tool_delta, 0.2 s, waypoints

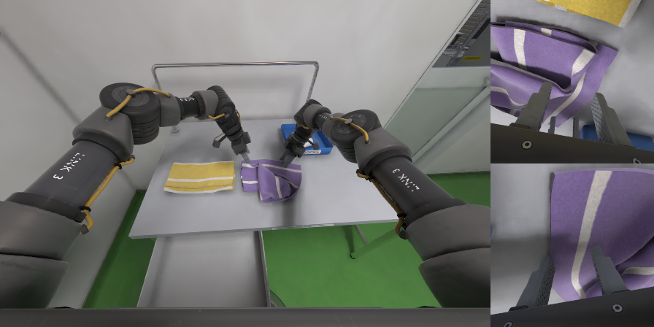R 186 570 543, -37 92 -14, 7 -12 -99, 46. L 10 507 517, 37 93 3, -7 0 100, 50. Base. Head 0 47. Camera 1402, 0 73 68, 100 0 0

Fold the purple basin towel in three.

R497492489506500498500 L500503500496505503500 B500500500 E499500
